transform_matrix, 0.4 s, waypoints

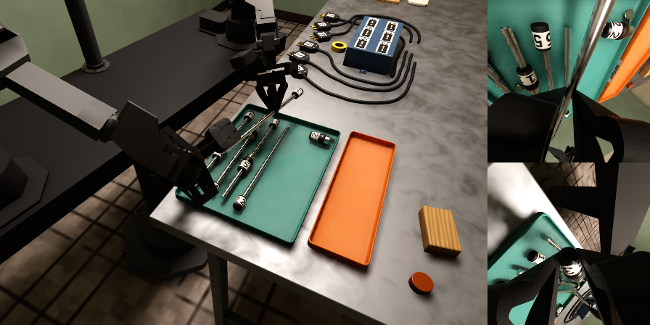R 404 -219 92, -43 51 -75, -83 11 55, 22. L 439 62 92, 44 -41 -80, 86 -7 50, 9. Camera 754 -538 587, -39 58 -72, 82 57 2
right matrix: -0.358 -0.829 -0.429 0.404 -0.855 0.106 0.507 -0.219 -0.375 0.548 -0.748 0.092; gripper: 0.022
left matrix: 0.258 0.861 0.438 0.439 0.911 -0.067 -0.406 0.062 -0.320 0.504 -0.802 0.092; gripper: 0.009

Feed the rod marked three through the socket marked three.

right matrix: -0.358 -0.829 -0.430 0.404 -0.856 0.107 0.506 -0.219 -0.373 0.549 -0.748 0.092; gripper: 0.012
left matrix: 0.298 0.834 0.465 0.427 0.902 -0.086 -0.424 0.051 -0.313 0.546 -0.777 0.098; gripper: 0.000
